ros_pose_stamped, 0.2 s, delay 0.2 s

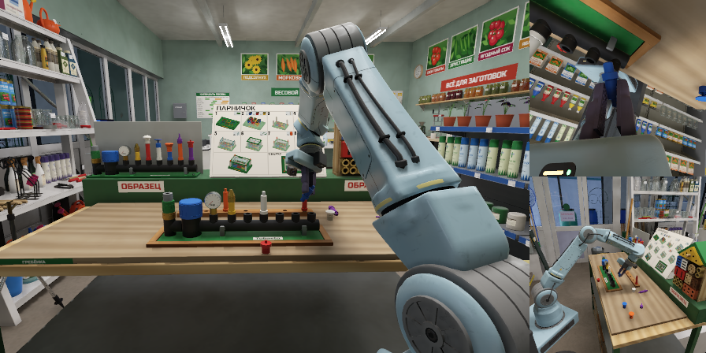R 444 -276 121, -32 44 -84, -18 -90 -40, 13. Base. Camera 42 324 288, 67 -72 -18, -73 -69 0
pose: {position: {x: 0.4445, y: -0.2763, z: 0.1207}, orientation: {x: -0.958, y: 0.054, z: 0.177, w: 0.219}}
gripper: {position: 0.0131}
base: {forward: 0.0000, left: 0.0000, turn_left: 0.000}

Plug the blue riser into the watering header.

pose: {position: {x: 0.4636, y: -0.2111, z: 0.1297}, orientation: {x: -0.904, y: 0.185, z: 0.352, w: 0.156}}
gripper: {position: 0.0064}
base: {forward: -0.0001, left: 0.0000, turn_left: 0.000}
